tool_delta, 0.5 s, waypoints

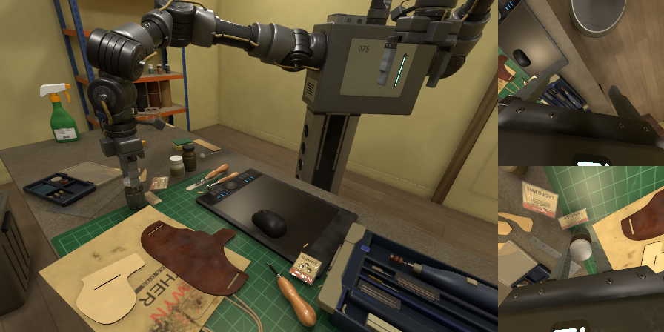R -279 328 513, 0 100 0, 69 0 -73, 38. L 364 67 567, 0 100 0, 100 0 8, 110. Camera 1167, 3 47 88, 100 -5 0

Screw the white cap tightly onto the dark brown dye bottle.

R500499504500501500490 L500499500500500500500
